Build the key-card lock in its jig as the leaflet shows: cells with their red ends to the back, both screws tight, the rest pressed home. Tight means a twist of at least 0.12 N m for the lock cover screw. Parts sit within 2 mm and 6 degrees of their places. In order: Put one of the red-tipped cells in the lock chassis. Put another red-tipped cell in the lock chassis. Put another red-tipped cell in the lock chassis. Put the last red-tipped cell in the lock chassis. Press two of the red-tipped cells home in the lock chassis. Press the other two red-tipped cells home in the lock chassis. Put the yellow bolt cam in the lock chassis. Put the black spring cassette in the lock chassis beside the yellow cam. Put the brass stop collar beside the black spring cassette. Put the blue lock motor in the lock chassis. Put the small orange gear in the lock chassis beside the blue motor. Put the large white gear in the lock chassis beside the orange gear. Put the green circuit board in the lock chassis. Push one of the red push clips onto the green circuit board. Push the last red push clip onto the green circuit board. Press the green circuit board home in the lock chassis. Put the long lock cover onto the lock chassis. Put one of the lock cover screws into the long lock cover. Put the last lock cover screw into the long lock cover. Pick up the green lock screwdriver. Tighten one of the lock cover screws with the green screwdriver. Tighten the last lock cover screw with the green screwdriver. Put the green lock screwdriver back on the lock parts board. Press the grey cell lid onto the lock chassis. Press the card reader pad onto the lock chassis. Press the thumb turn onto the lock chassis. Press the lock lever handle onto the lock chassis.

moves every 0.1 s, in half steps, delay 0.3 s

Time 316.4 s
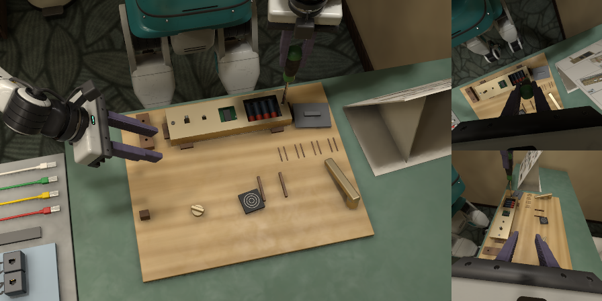C563 R475733369569571515521500402046e375689411 L543724413500600501594500467029e609669446

L500498500498526501500
L500490500500488500500
L499490498500456500500
L498494501500432500500
L498498501500412500500e501482508
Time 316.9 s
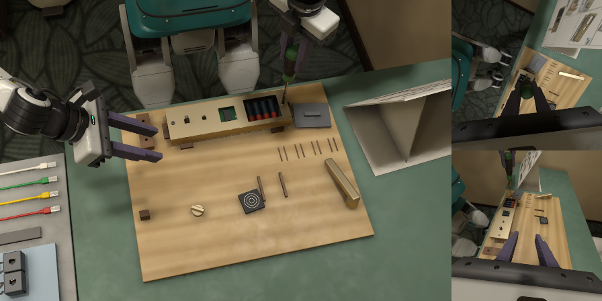C563 R475733369569571515521500402046e375689411 L543724413501600501572500431029e608670445

L500500500500398500500
L500500500500394500500
L498500501501392502500e502482512
L498498501501392502500
L497498499500392500500
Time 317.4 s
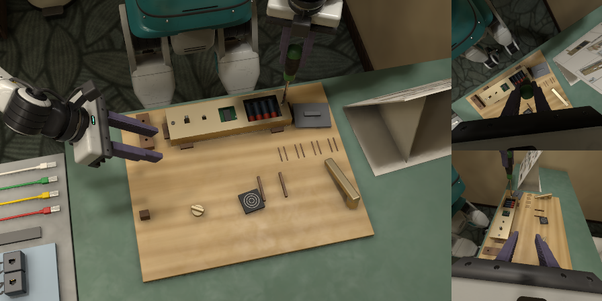C563 R475733369569571515521500402046e375689411 L543723413501600501600499500029e608666447

L499500498500392500500e500480513
L500500500500392500500
L500498500500390500500
L499500498500390500500e497480511
L499500498500392500500
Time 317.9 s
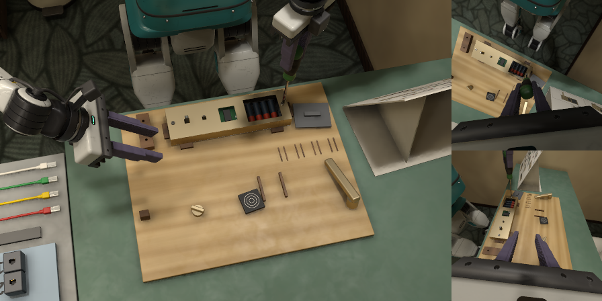C563 R475733369569571515521500402046e375689411 L542723413499600501552500585029e608661450

L500500500498392501500
L500500500498392501500e496476514
L501498497501392502500
L499498498501392502500
L502500499500392500500e489474512
